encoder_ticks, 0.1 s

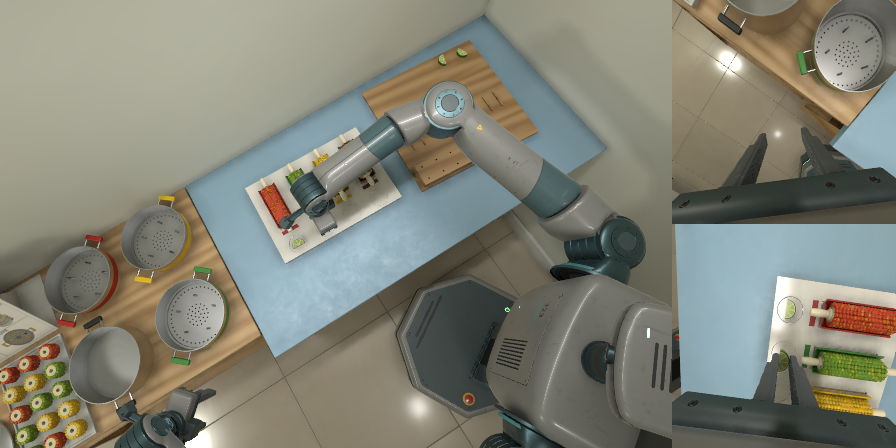R joints 101 17 -103 82 -79 81 5, 667 -52 74, 0 0 -100, 85 -53 0, 18. L joints 88 53 -71 71 -98 106 31, 680 502 140, 0 0 -100, 24 -97 0, 62. Torso joints 616. Base. Camera 443 135 1086, 18 -19 -96, -88 -48 -7
3192,2246,872,2986,1154,2973,2104,18,3049,2648,1246,2853,936,3256,2395,62,616,0,0,2048

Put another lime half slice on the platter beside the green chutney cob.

3187,2247,870,2988,1150,2968,2104,16,3049,2648,1246,2853,936,3256,2395,62,616,0,0,2048
